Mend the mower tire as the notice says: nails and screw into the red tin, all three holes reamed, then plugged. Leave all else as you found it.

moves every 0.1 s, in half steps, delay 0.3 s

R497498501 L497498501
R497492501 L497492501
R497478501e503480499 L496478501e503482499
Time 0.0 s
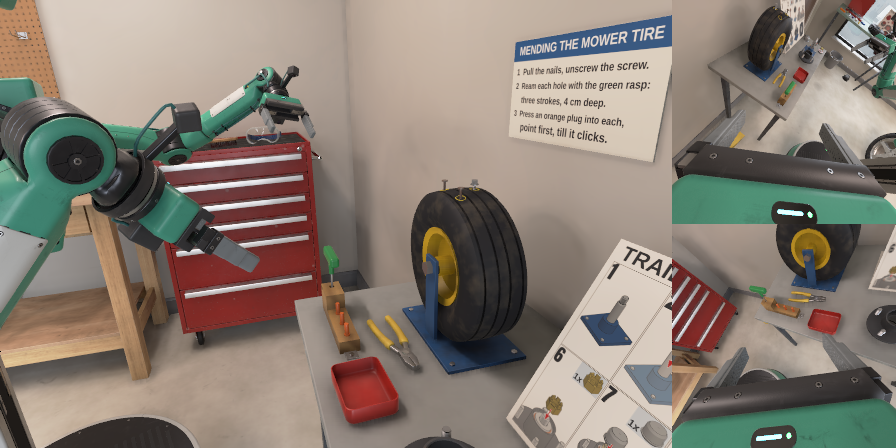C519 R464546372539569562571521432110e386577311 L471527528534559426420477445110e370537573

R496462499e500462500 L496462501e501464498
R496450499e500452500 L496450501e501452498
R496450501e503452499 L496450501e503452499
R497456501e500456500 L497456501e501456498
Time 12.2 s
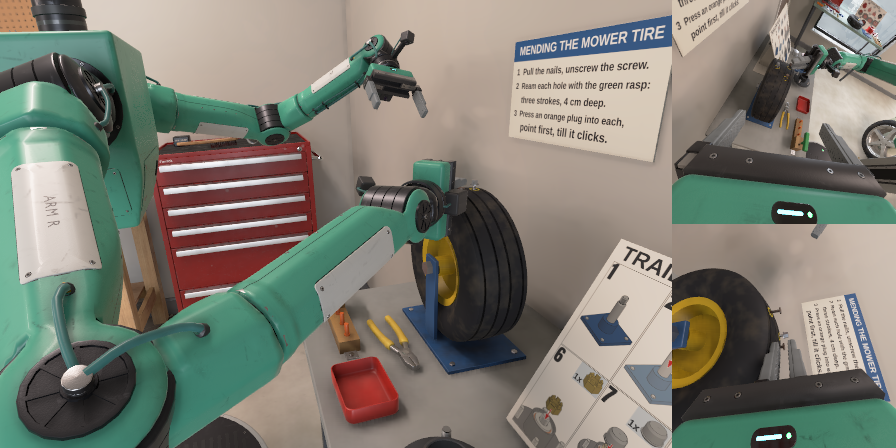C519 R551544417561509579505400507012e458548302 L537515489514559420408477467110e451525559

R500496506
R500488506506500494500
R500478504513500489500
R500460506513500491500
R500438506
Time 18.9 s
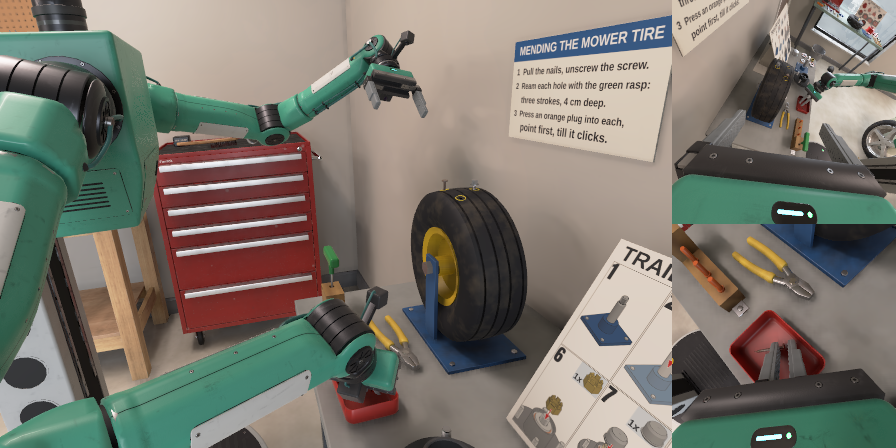C519 R510617386521582553593500462012e425562299 L537515489514559420408477467110e451525559

R506426504498488468500
R511422511498486466500
R513420515498486466500
R519420521496486466500
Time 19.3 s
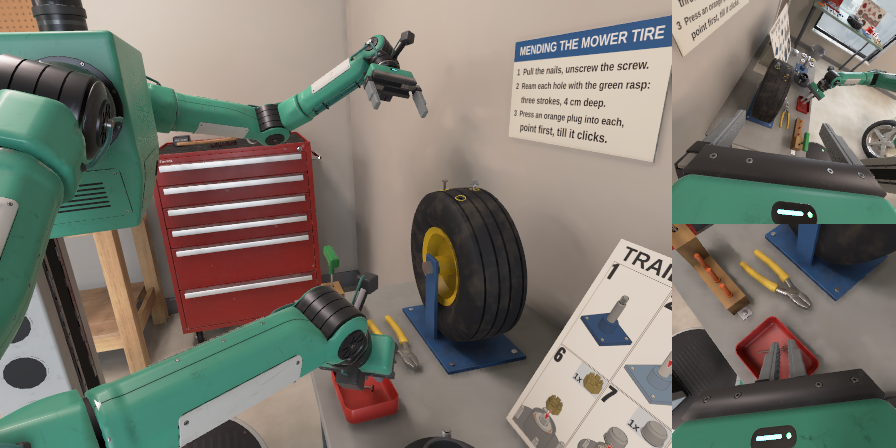C519 R510609386528580554594489467012e424558296 L537515489514559420408477467110e451525559

R522422525496486464500
R526424530498486464500
R526426532498486466500
R526424532498484466500
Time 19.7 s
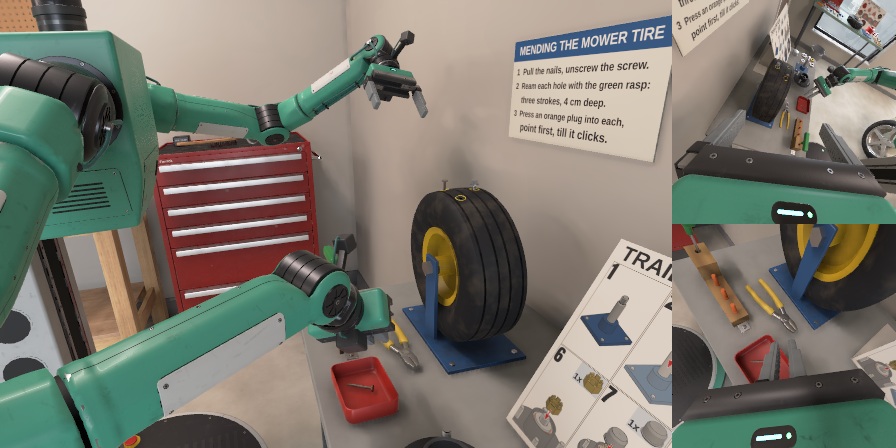C519 R513593389541572556591466477012e424554294 L537515489514559420408477467110e451525559

R526424532498484466500
R526424532498486464500
R526424532498486464500
R524424532498486464500
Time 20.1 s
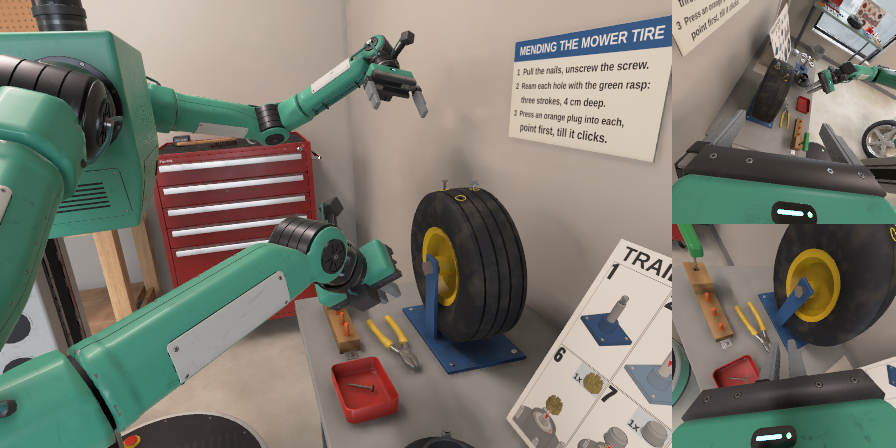C519 R519578395552562559582444487012e428553294 L537515489514559420408477467110e451525559

R526422534498486464500
R526424534498486466500
R524428534496486466500
R526434536498486466500
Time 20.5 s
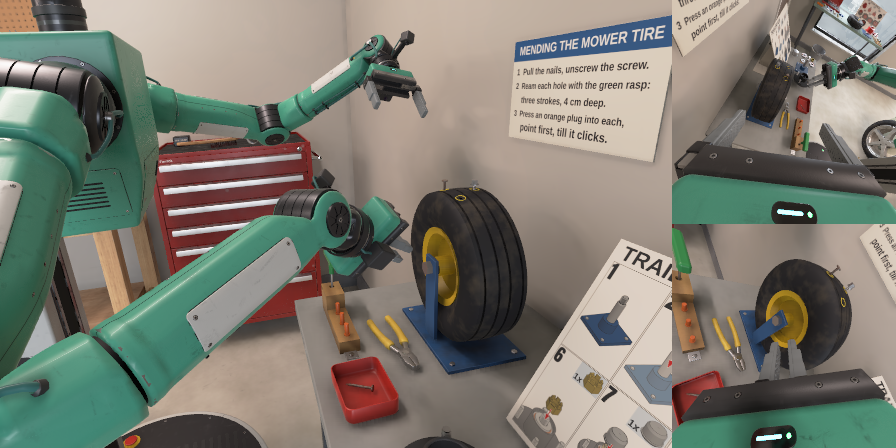C519 R525563402559549564566425496012e435553295 L537515489514559420408477467110e451525559

R528446540498484466500
R533460546498484464500
R535474550498486466500
R535486552498488468500
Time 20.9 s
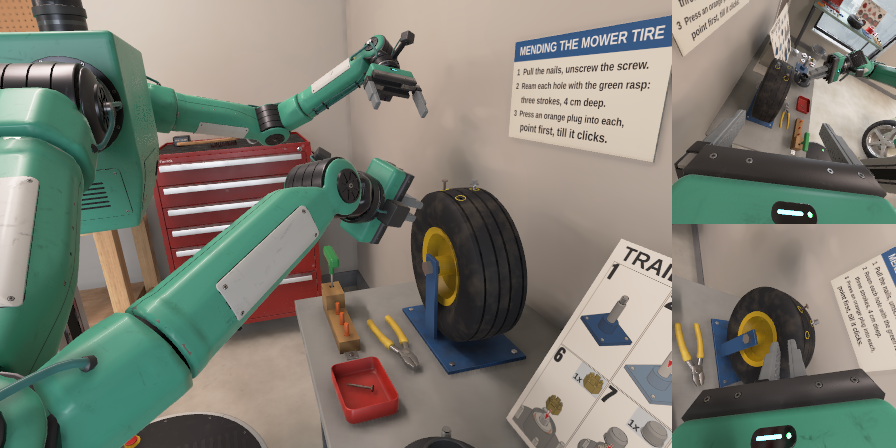C519 R531548409563535569545411504012e444553298 L537515489514559420408477467110e451525559

R531496550498488470500
R525502542499490476500
R520502533499492482500
R509500519
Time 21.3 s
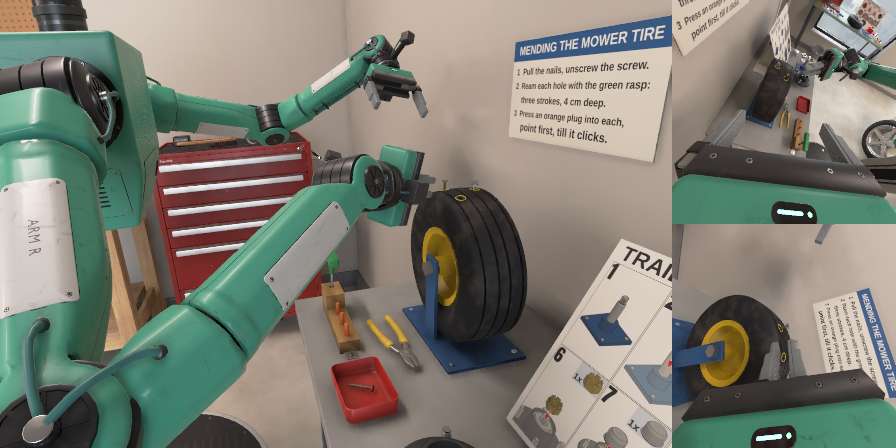C519 R539542419562521575522403509012e453556304 L537515489514559420408477467110e451525559

hold
hold
hold
hold
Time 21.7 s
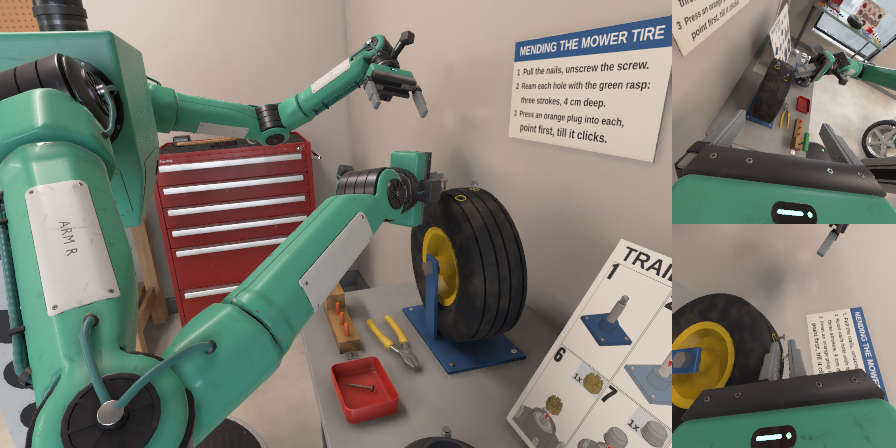C519 R544543426560514579508401511012e458558309 L537515489514559420408477467110e451525559

hold
R500500502
R502500506
R503500510
R505500510
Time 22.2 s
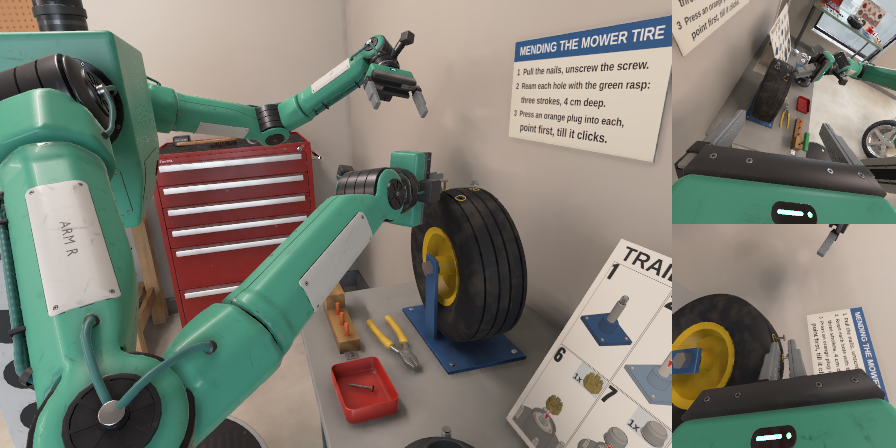C519 R544543426560514579509401511012e458558309 L537515489514559420408477467110e451525559

R505500510
R505498510
R503498510
R503498510
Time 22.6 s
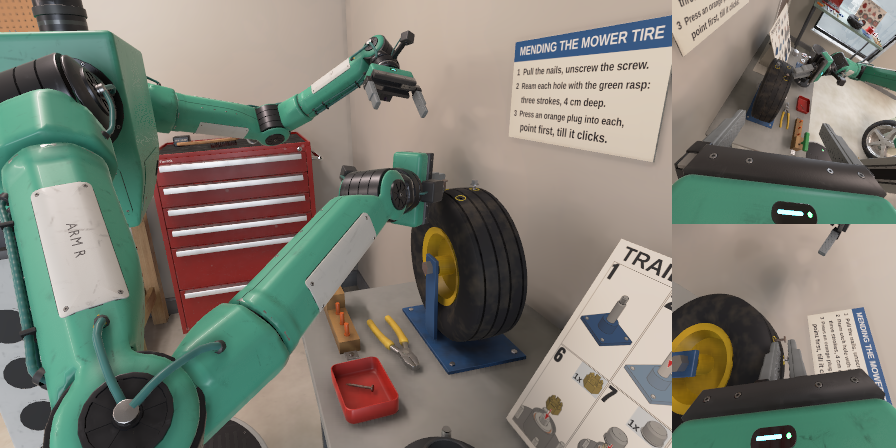C519 R545544427560514579509401511012e459559311 L537515489514559420408477467110e451525559

R505498510
R505496510
R505498510
R503498510
